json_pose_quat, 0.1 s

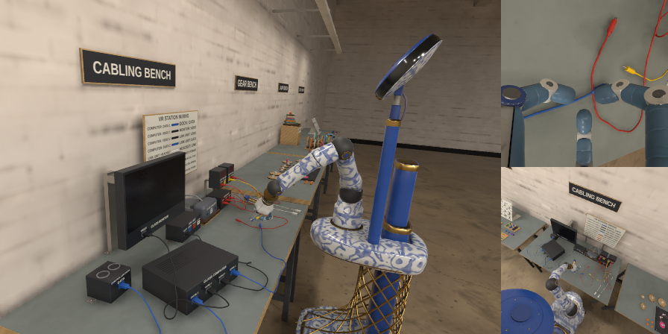R 486 166 89, 42 -42 -80, -38 -89 26, 24, tips 0 -20 133, 17 10 133, -17 10 133. Base. Camera 97 1527 702, 30 -92 -24, -95 -32 6
{"arm": {"position": [0.486, 0.166, 0.089], "rotation": [0.182, 0.938, -0.151, 0.254], "gripper": 0.024, "thumb": [0.000, -0.020, 0.133], "index": [0.017, 0.010, 0.133], "middle": [-0.017, 0.010, 0.133]}, "base": [0.000, 0.000, 0.000]}

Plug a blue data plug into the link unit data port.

{"arm": {"position": [0.475, 0.147, 0.079], "rotation": [0.199, 0.927, -0.222, 0.227], "index": [0.018, 0.011, 0.132]}}
